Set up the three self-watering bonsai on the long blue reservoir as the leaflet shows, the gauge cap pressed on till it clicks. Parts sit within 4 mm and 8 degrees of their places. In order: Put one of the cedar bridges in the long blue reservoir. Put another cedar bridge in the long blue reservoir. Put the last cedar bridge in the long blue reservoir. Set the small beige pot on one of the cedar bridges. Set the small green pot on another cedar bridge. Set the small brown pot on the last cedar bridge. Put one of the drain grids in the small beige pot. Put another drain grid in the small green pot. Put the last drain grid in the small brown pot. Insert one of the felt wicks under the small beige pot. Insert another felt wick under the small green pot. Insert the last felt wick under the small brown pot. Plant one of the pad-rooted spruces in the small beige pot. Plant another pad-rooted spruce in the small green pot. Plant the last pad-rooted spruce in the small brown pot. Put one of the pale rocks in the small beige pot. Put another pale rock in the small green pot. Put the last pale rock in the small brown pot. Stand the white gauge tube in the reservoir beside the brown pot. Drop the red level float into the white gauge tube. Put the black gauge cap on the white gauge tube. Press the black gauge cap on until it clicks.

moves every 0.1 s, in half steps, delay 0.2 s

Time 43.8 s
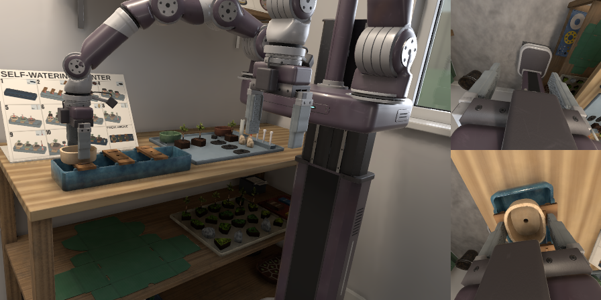C515 R404572466499600500435500576080e455470486 L522531394499600500436500576094e556419419

R503474500
R504454504
R510452516
R517462534
R527480567
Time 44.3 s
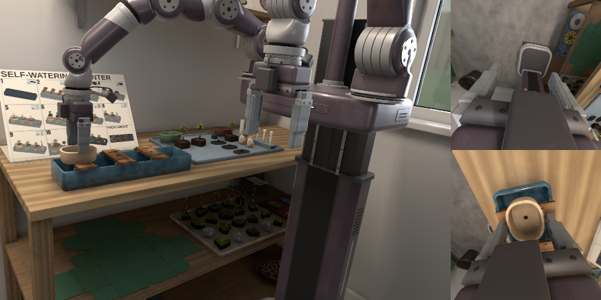C515 R404567466499600500435500576078e456466486 L522531394499600500436500576094e556419419

R533492594
R540496609
R545496616
R545498616
R545498616
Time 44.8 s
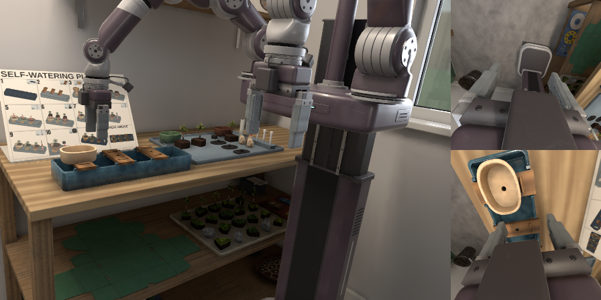C515 R411562486499600499436500576078e459454497 L522531394499600500436500576094e556419419

R545498616
R545496616
R545496616
R543498618
R543498618
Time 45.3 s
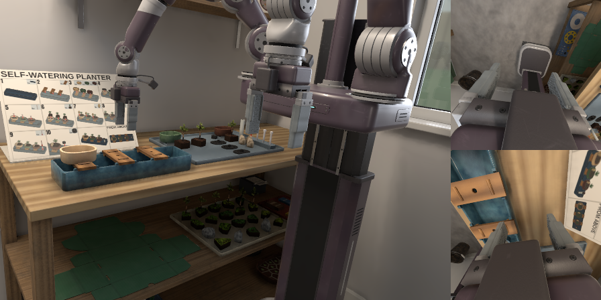C515 R423562518499600499435500576078e463446516 L522531394499600500436500576094e556419419

R545498616
R545498616
R545498616
R543496618
R542498616
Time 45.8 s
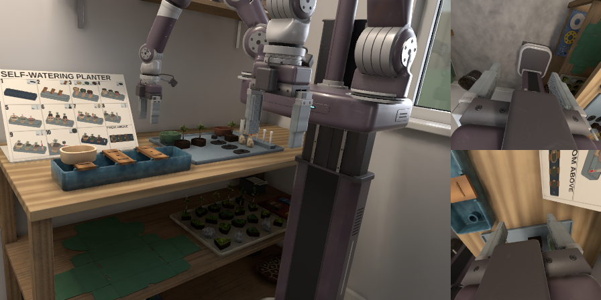C515 R435561550499600499435500576078e469444536 L522531394499600500436500576094e556419419

R543500615
R540504606
R532530584
R521558558
R510564530
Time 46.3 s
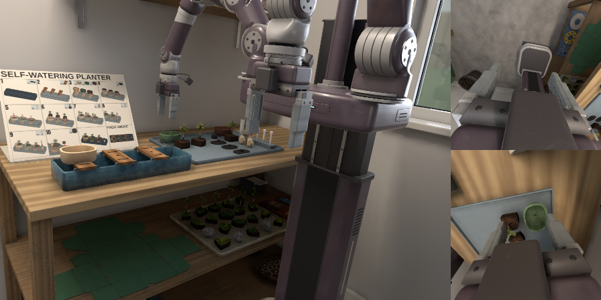C515 R447562581499600499435500576078e478447555 L522531394499600500436500576094e556419419

R503556508
R503532500
R503510500
hold
R501498499
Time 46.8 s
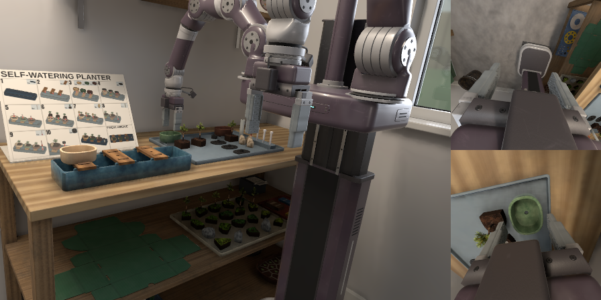C515 R449576588500600499435500576078e476459562 L522531394499600500436500576094e556419419

R501500499
R500510500
R500520500
R501528499
R501532499
